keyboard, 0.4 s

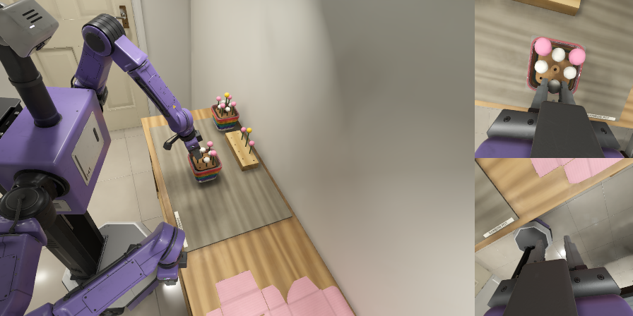R -94 798 256, 0 100 0, 9 0 -100, 40. L -71 823 751, 28 95 13, 40 0 -92, 25. Base. Camera 989, 9 74 67, 99 -12 0

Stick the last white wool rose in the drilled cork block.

L> f8 x3
